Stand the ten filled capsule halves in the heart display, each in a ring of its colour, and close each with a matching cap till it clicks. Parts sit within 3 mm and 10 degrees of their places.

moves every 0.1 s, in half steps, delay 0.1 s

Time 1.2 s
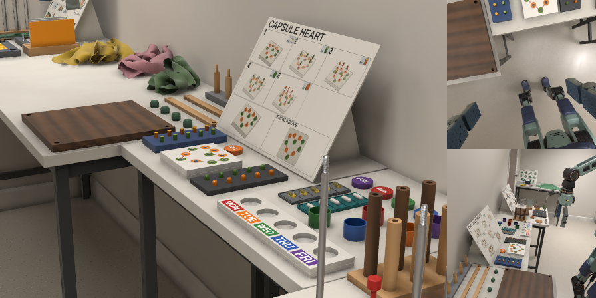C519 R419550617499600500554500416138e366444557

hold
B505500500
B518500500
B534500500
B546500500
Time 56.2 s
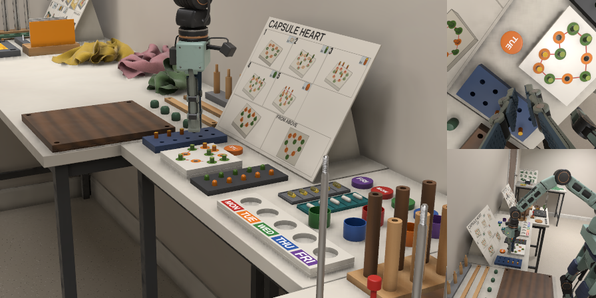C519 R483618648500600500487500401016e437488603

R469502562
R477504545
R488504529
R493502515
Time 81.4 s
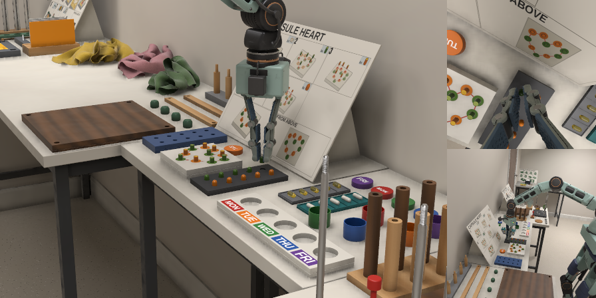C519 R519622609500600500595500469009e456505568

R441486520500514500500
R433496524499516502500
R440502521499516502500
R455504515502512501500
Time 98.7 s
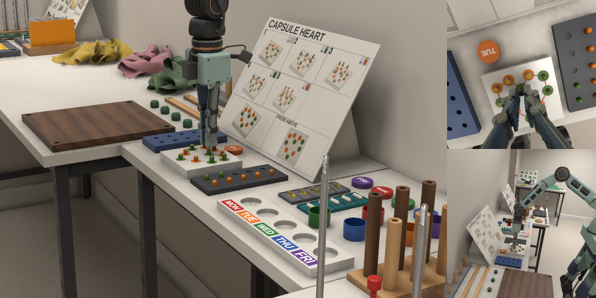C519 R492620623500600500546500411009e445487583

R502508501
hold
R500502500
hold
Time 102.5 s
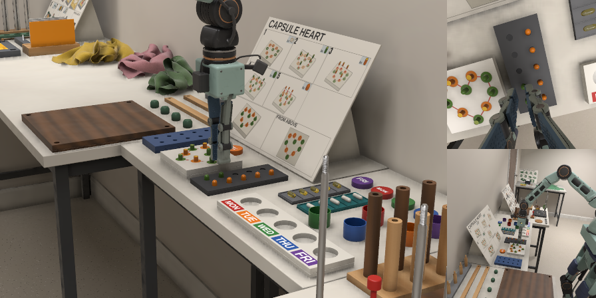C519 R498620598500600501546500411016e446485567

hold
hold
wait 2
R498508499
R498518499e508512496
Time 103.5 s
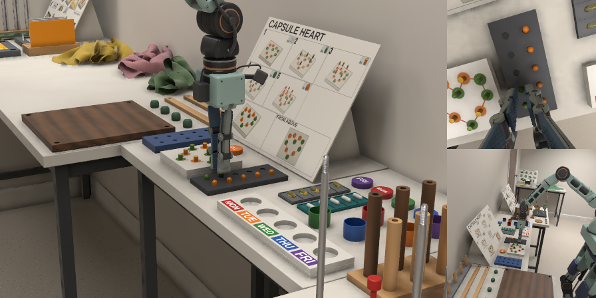C519 R498624597500600500546500411016e448488567

R500510500
hold
hold
R500500500500500500484
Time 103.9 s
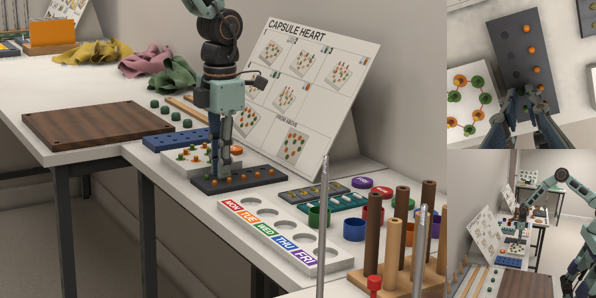C519 R498627597500600500546500411015e449490567

hold
hold
hold
hold
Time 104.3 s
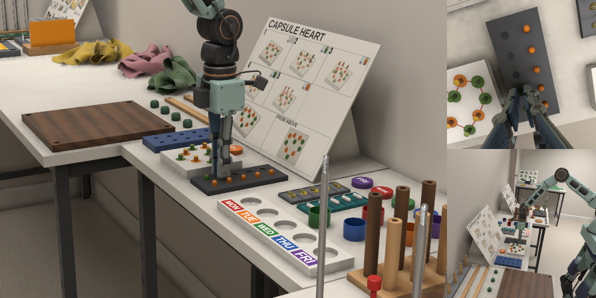C519 R498627597500600500546500411010e449490567

hold
R500492500
R500484500
R499474502
R495470509
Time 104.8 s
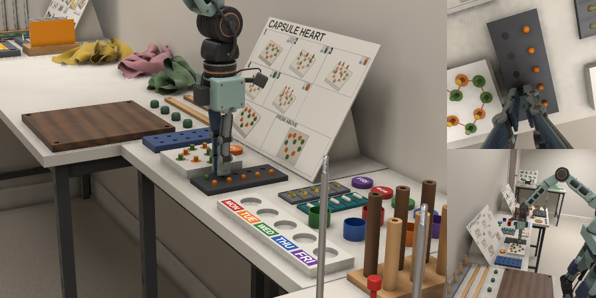C519 R498625597500600500546500411009e449488567

R486470530
R475476554
R465486577
R458494592
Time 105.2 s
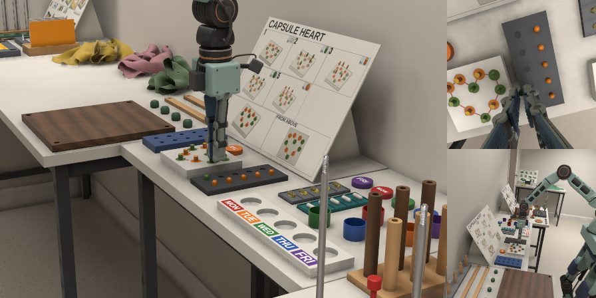C519 R495619603500600500546500411009e446484570

R456500598
R458502592
R465504577
R475504557
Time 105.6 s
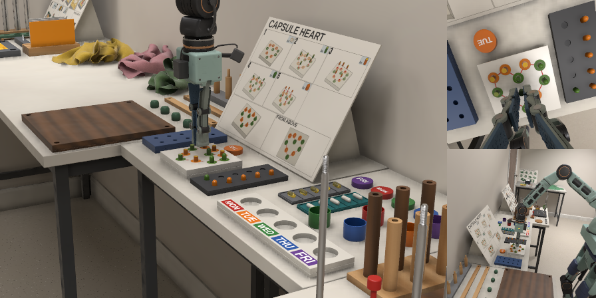C519 R486619623500600500546500411009e442483584

R485502532
R493502515
hold
hold
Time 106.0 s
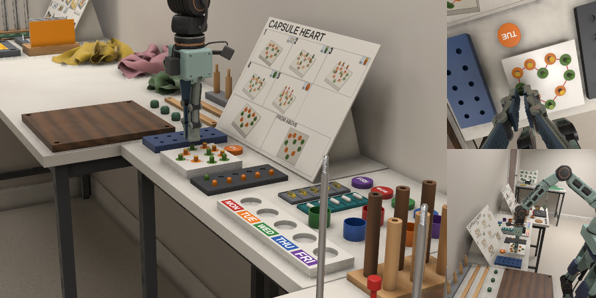C519 R482619631500600500546500411009e441484589

R500500500
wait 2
R500504500
R500508500
R500510500
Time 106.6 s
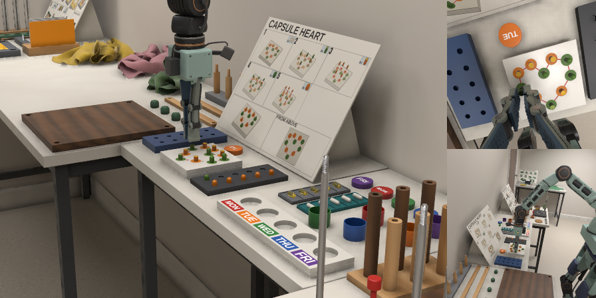C519 R482620632500600500546500411009e441484589

R500508500
R500506500
hold
R500502500
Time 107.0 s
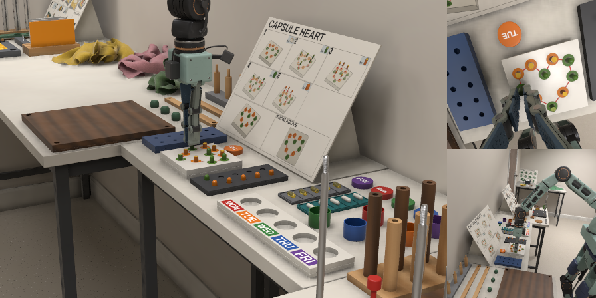C519 R482621632500600500546500411009e442485590

hold
hold
hold
R500506500
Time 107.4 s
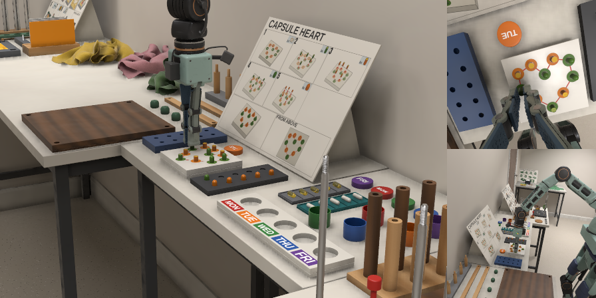C519 R482622632500600500546500411009e442485590

R500512500
R500514500
R500512500
R498516499
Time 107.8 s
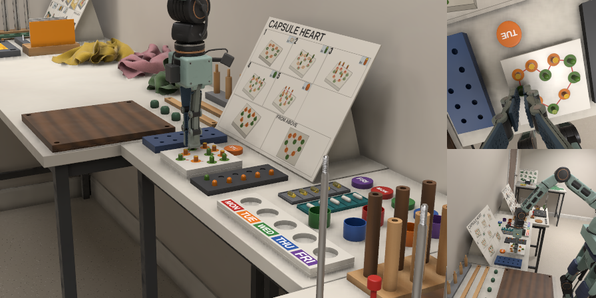C519 R482623632500600500546500411009e442486590

R498518499
hold
hold
R498510499
R498506499e505504494
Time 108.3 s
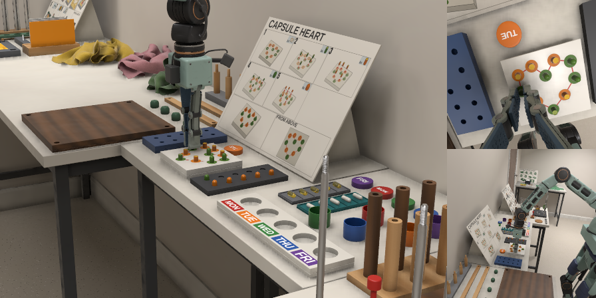C519 R482623632500600500546500411009e442487590

R498502499
R498500499500500500510
R498500499500500500506
R500500500
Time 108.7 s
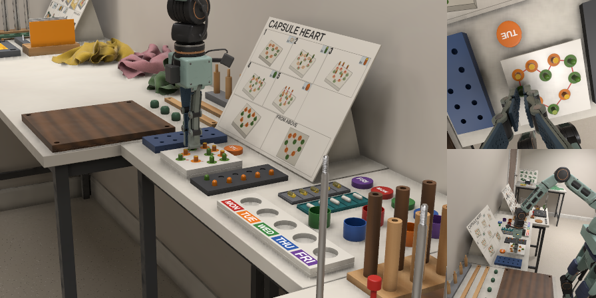C519 R482623632500600500546500411009e443486589

hold
hold
hold
R500494500
R500488500
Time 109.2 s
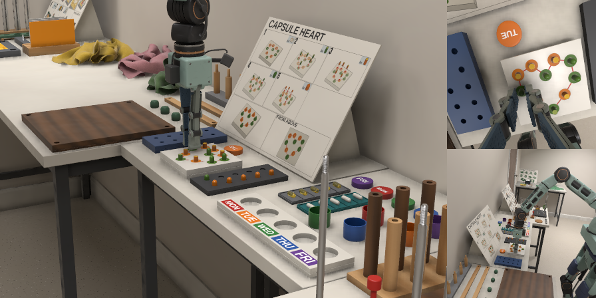C519 R482623632500600500546500411016e443486589

R500480497
R502478491
R506482477
R509490456
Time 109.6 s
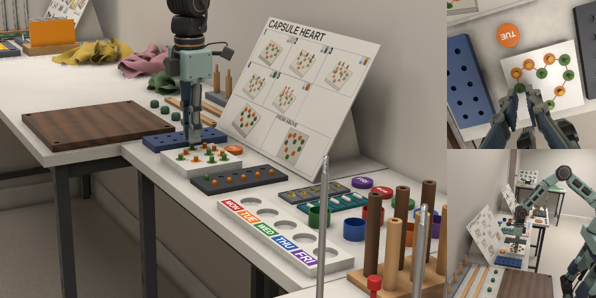C519 R483619630500600500546500411016e441484588

R514494437
R519498424
R518502415
R520502414
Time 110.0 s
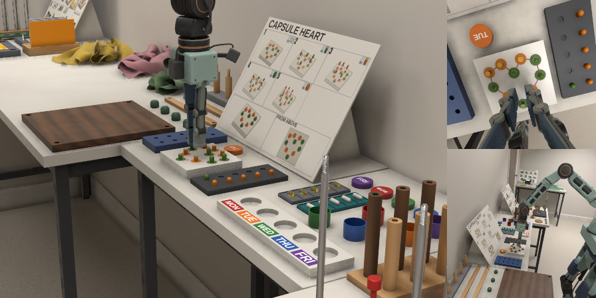C519 R485618618500600500546500411016e442481580

R518502420
R517502424
R514506437
R512508453
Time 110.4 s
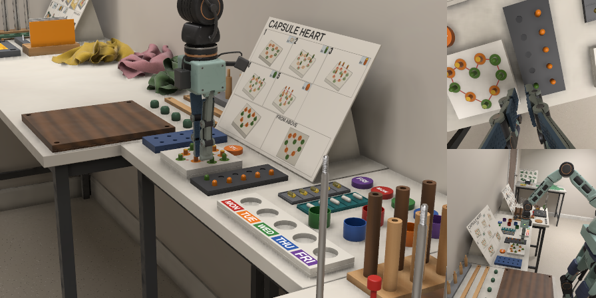C519 R490619599500600501546500411016e443480569

R507508472
R504504488
R501502496
hold
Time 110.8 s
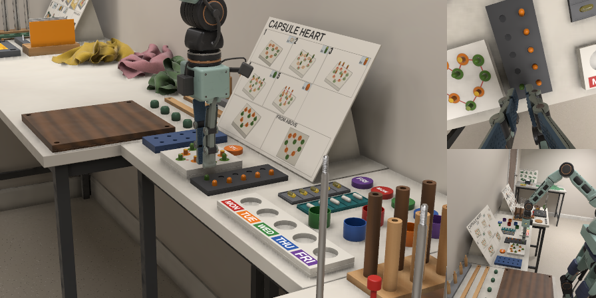C519 R491620593500600500546500411016e444480565

hold
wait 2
R502508501
R502518501
R500524500
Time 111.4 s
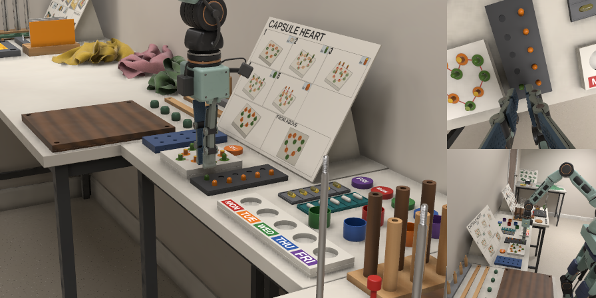C519 R491621593500600500546500411016e444481566

R498526499
R500522500
R500516500
R500508500
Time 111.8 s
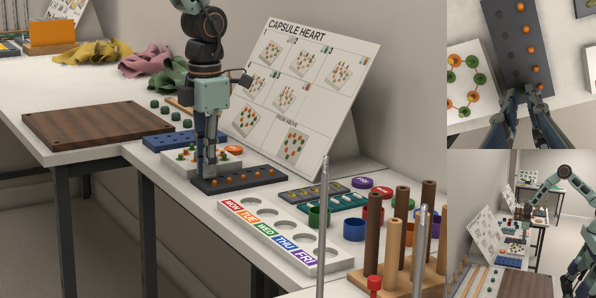C519 R491626593500600500546500411016e446484567

R500504500
hold
R500500500500500500484
hold
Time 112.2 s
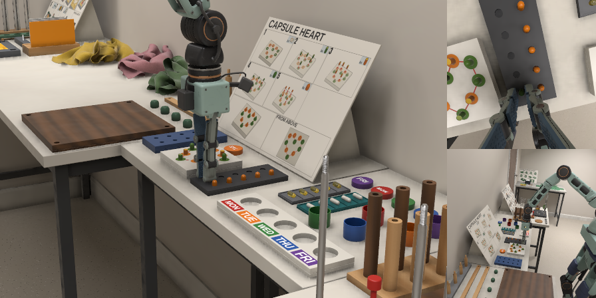C519 R491627593500600500546500411016e447485567

hold
hold
hold
hold
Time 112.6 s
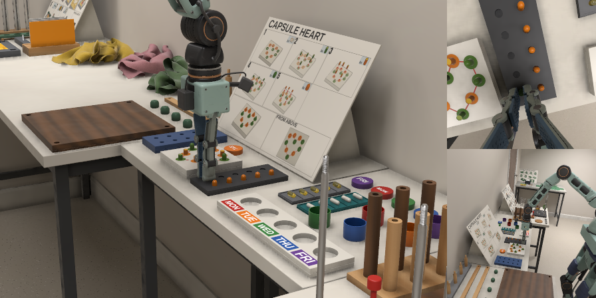C519 R491627593500600500546500411009e447485567

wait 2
R500494500e499498492
R500484500
R498474503
R495468509
R483470528
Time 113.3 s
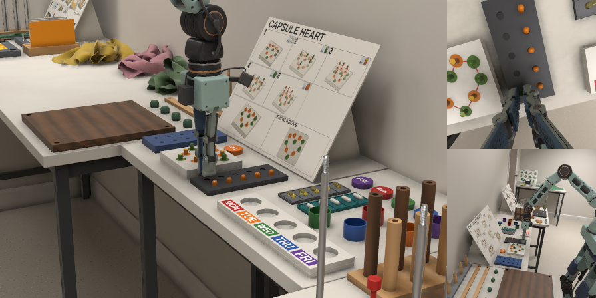C519 R491624594500600500546500411009e445483566

R469476549
R457488568
R451496576
R457502568
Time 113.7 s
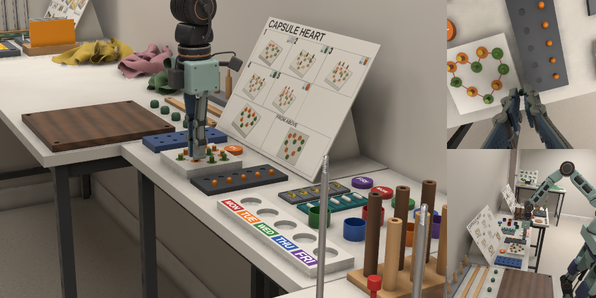C519 R485619603500600500546500411009e442478572

R465504554
R478504534
R489502517
hold
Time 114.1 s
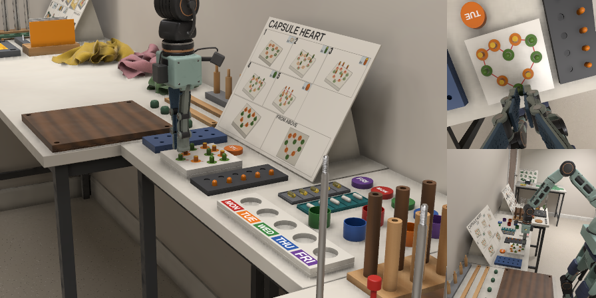C519 R478619614500600500546500411009e439477580

hold
hold
hold
hold
R500504500
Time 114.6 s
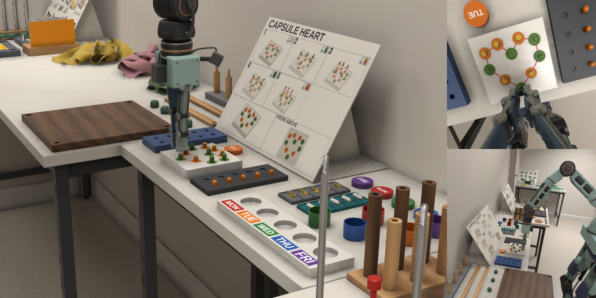C519 R477619615500600500546500411009e439477581

R500508500
R500510500
R502508501
R502506501
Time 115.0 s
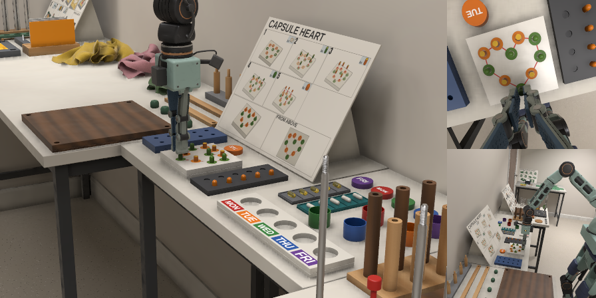C519 R477621615500600500546500411009e440478581

hold
hold
hold
hold
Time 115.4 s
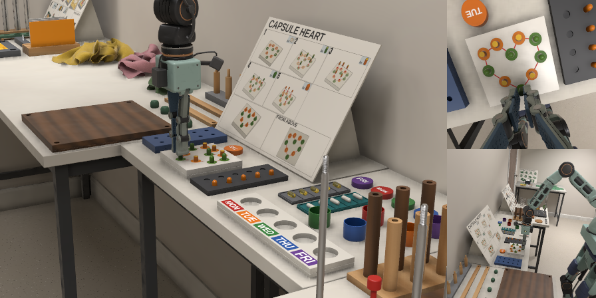C519 R477621616500600500546500411009e440479581

R500506500
R498514499
R498516499
R500514500
R498516499
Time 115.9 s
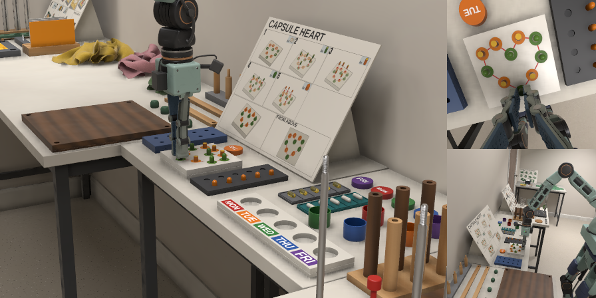C519 R477623615500600500546500411009e441480582

R498518499
hold
hold
R498510499
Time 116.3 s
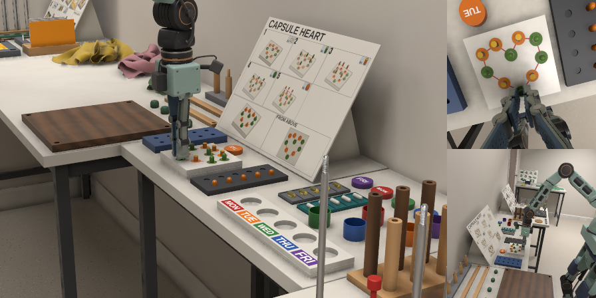C519 R477623616501600501546500411009e441480582

R498504499
R498502499
R498500499499500502510
R498500499499500502506
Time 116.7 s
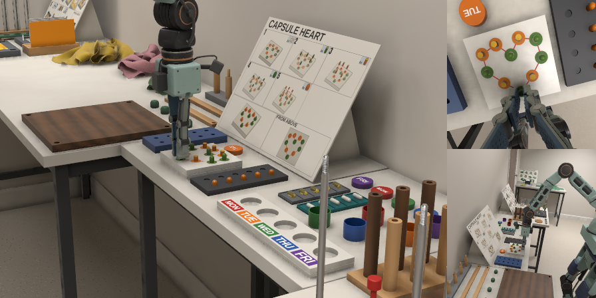C519 R477623616500600500546500411009e441480582

R500500500500500500500
hold
R500500500
hold
hold
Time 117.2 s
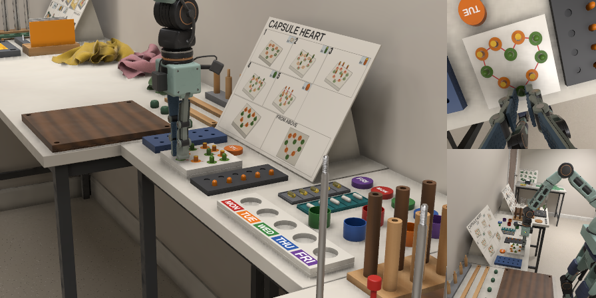C519 R477623615500600500546500411016e441480582

R500494500
R500486500
R503480500
R508478496
R530482491
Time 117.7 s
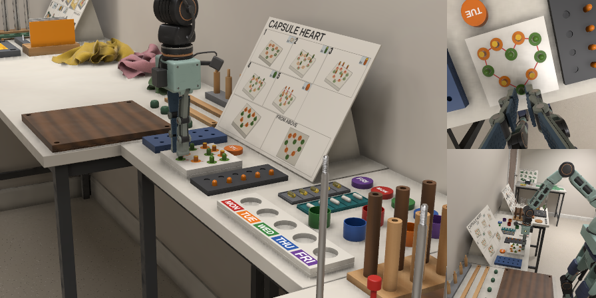C519 R477621615500600500546500411016e440478581

R552488482
R577496474e529530467
R593500469e536542464
R601500465e538550468
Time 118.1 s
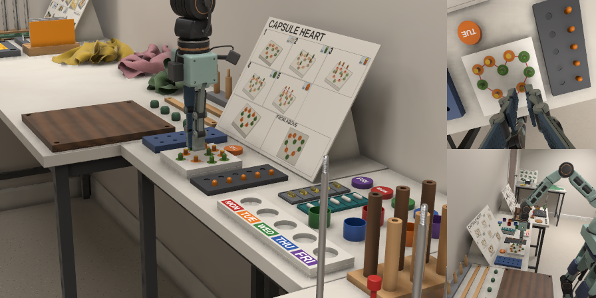C519 R488618612500600500546500411016e443481576

R603500466
R600502467
R592504471
R575506475
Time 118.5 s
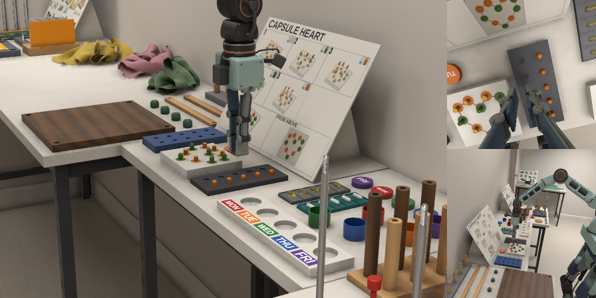C519 R507618606499600500546500411016e451493571

R555510482
R534508489
R517506495
hold
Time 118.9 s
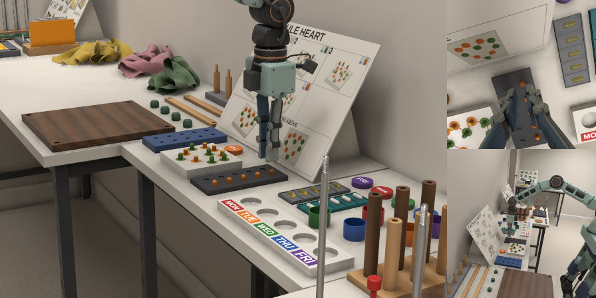C519 R523620601499600500546501411016e455503570

hold
R500500500
hold
hold
R502508501
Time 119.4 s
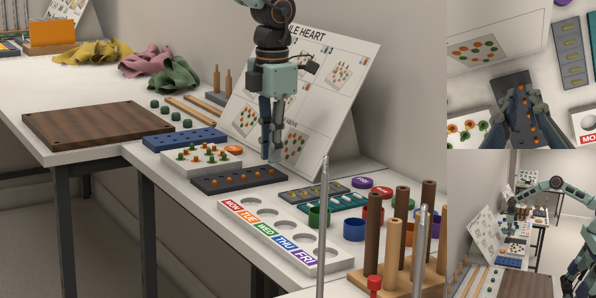C519 R523620600500600500546500411016e455503570

R502518504
R500524503
R500526500
R501520498
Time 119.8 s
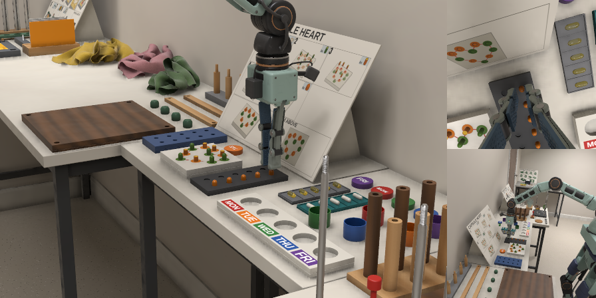C519 R523624601500600500546500411016e456506570

R500514500
R500510500
hold
hold
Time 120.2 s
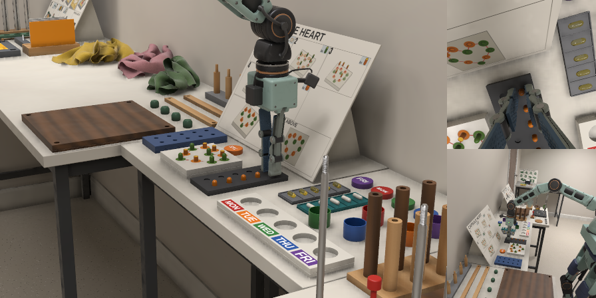C519 R523627601500600500546500411016e456508571

R500500500500500500484
hold
hold
hold
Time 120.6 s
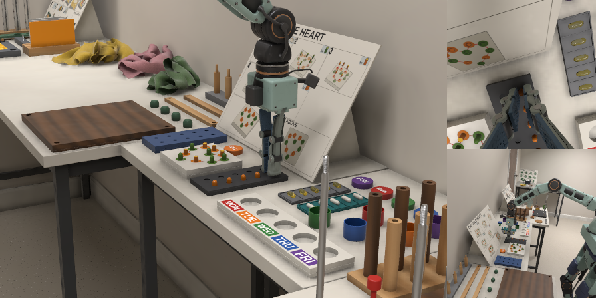C519 R524627601500600500546500411010e456508571

hold
hold
R500492500
R500484500
R497474500
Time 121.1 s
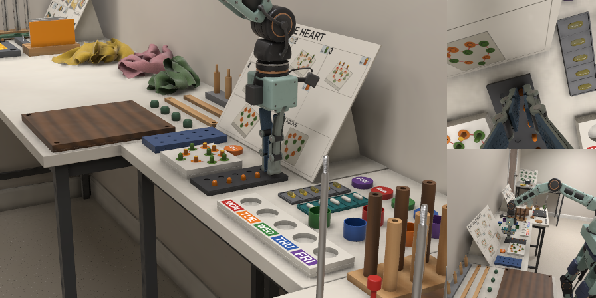C519 R524626601500600500546500411009e456508571

R492470504
R477470510
R456476514
R437484522
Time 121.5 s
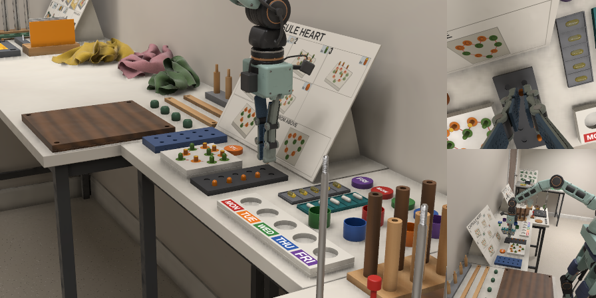C519 R521621602500600500546500411009e454502570

R425494525
R418500527
R415502527e476456511
R417500528e477462513
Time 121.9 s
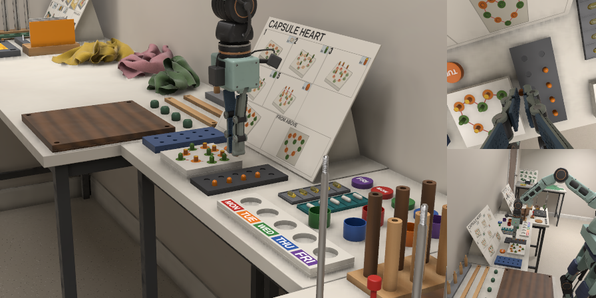C519 R503619607501600500546500411009e449490572

R423502526
R437502522
R455504515
R471502511
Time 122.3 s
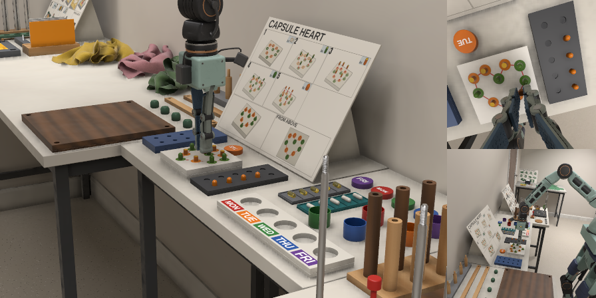C519 R488619612501600500546500411009e444482576

R486502504
R496502502
hold
R500500500
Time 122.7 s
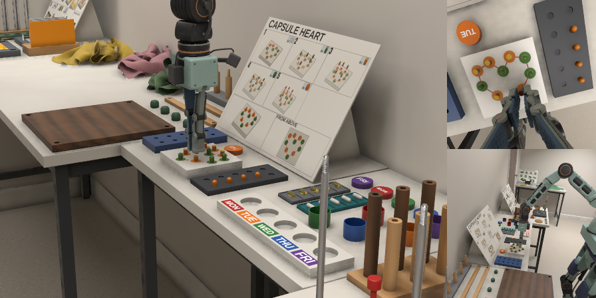C519 R485619613500600500546500411009e443481577

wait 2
R500504497
R498508496
R498510496
R498508499
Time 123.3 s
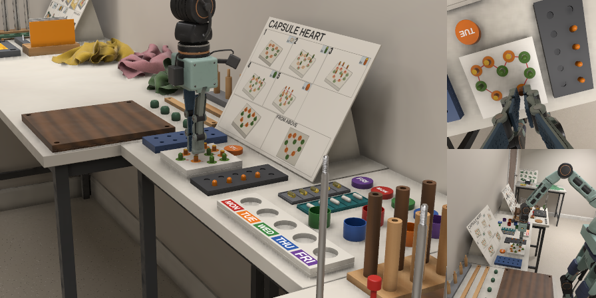C519 R485620613500600500546500411009e443481577

R500506500
R500504500
hold
hold
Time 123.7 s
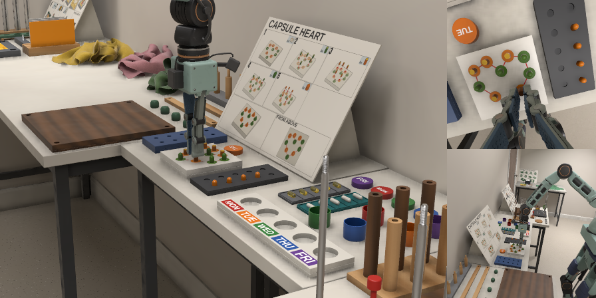C519 R485622613500600500546500411009e443482578

hold
R500506500
R500512500
R500516500
R500514500
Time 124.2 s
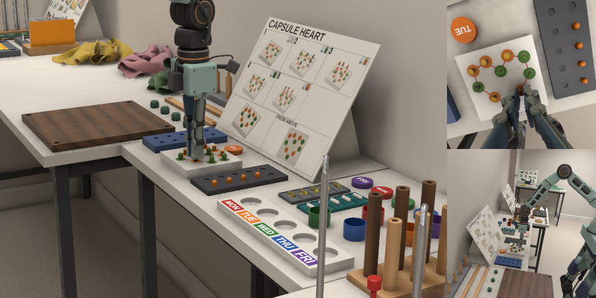C519 R485623613500600500546500411009e444483578

R498516499
R498520499
hold
hold
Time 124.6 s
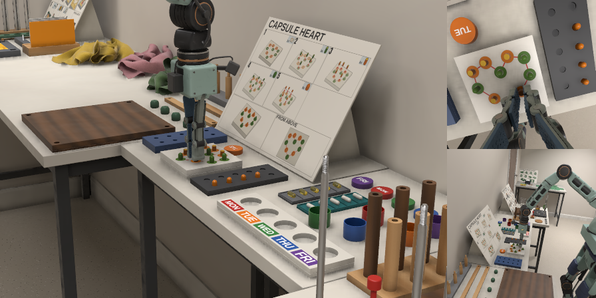C519 R485623613501600500546500411009e444483578

hold
R498510499
R498504499
R498502499
R498500499500500500510
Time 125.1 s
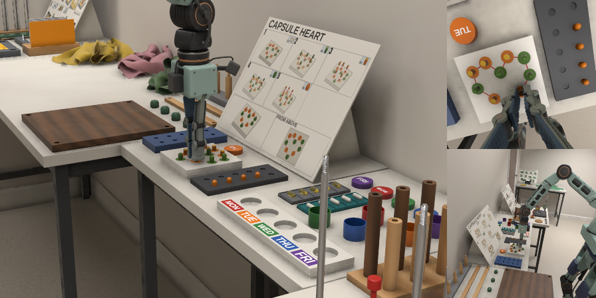C519 R485623613500600500546500411009e444483578

R500500500500500500506
R500500500
hold
hold
